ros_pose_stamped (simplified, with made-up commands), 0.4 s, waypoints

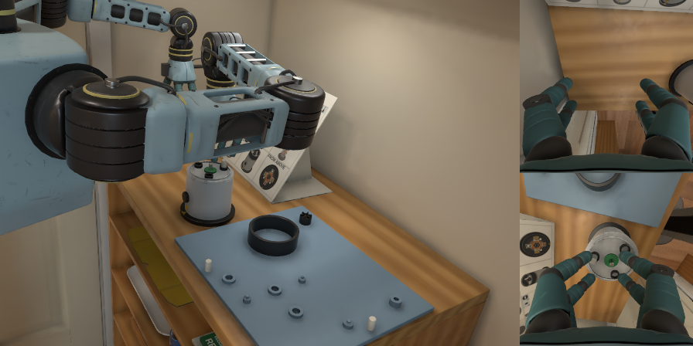R 477 -18 159, 0 -3 -100, -100 6 0, 35, tips 19 -26 131, 19 25 131, -19 25 131, -19 -25 131. L 585 235 160, 0 -1 -100, -31 -95 1, 91, tips 18 53 131, 19 -54 131, -19 -53 131, -19 53 131. Base. Camera -208 -672 577, 71 55 -44, 65 -75 10
right_pose: {position: {x: 0.4773, y: -0.0182, z: 0.1593}, orientation: {x: 0.684, y: -0.729, z: 0.010, w: 0.009}}
right_gripper: {position: 0.0351}
right_thumb: {thumb_x: 0.0188, thumb_y: -0.0264, thumb_z: 0.1313}
right_index: {index_x: 0.0186, index_y: 0.0248, index_z: 0.1313}
right_middle: {middle_x: -0.0186, middle_y: 0.0250, middle_z: 0.1308}
right_ring: {ring_x: -0.0186, ring_y: -0.0247, ring_z: 0.1309}
left_pose: {position: {x: 0.5845, y: 0.2351, z: 0.1597}, orientation: {x: 0.988, y: -0.156, z: -0.002, w: 0.003}}
left_gripper: {position: 0.0908}
left_thumb: {thumb_x: 0.0183, thumb_y: 0.0533, thumb_z: 0.1311}
left_index: {index_x: 0.0186, index_y: -0.0536, index_z: 0.1315}
left_middle: {middle_x: -0.0186, middle_y: -0.0530, middle_z: 0.1312}
left_ring: {ring_x: -0.0186, ring_y: 0.0532, ring_z: 0.1312}
base: {forward: 0.0000, left: 0.0000, turn_left: 0.000}

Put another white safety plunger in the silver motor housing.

right_pose: {position: {x: 0.3507, y: -0.1246, z: 0.0992}, orientation: {x: 0.710, y: -0.704, z: 0.004, w: 0.004}}
right_gripper: {position: 0.0399}
right_thumb: {thumb_x: 0.0187, thumb_y: -0.0284, thumb_z: 0.1311}
right_index: {index_x: 0.0186, index_y: 0.0278, index_z: 0.1311}
right_middle: {middle_x: -0.0186, middle_y: 0.0280, middle_z: 0.1307}
right_ring: {ring_x: -0.0186, ring_y: -0.0277, ring_z: 0.1308}
left_pose: {position: {x: 0.5841, y: 0.2339, z: 0.1603}, orientation: {x: 0.988, y: -0.156, z: -0.001, w: 0.003}}
left_gripper: {position: 0.0909}
left_index: {index_x: 0.0186, index_y: -0.0536, index_z: 0.1314}
left_middle: {middle_x: -0.0186, middle_y: -0.0527, middle_z: 0.1316}
left_ring: {ring_x: -0.0186, ring_y: 0.0529, ring_z: 0.1315}
base: {forward: 0.0001, left: 0.0000, turn_left: 0.000}
